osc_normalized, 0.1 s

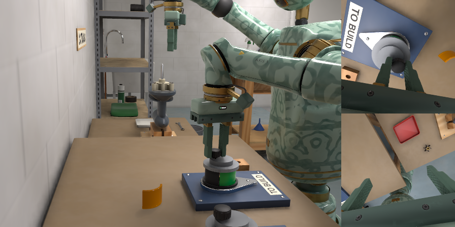R 494 -97 309, 0 0 -100, 0 -100 0, 110. L 338 415 103, 0 0 -100, 90 44 0, 25. Base. Camera 358 1228 375, 10 -97 -22, -99 -11 2

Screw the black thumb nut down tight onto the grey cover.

[0.000, 0.000, 0.000, 0.000, 0.000, 0.000, -1.00, -0.001, 0.000, 0.000, 0.002, -0.011, 0.008, 0.37, 0.000, 0.000, 0.000]
